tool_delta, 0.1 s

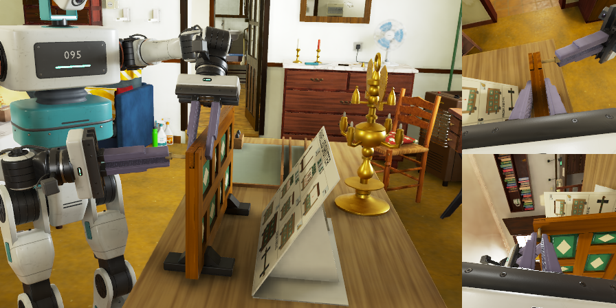R -123 277 888, 98 -8 16, 4 97 25, 11. L -55 280 937, -9 79 -61, -99 1 15, 25. Base. Camera 546, 1 29 96, 100 -3 0

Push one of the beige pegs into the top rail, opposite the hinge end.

R502500507500500500489 L487503513500499500475 B500500500
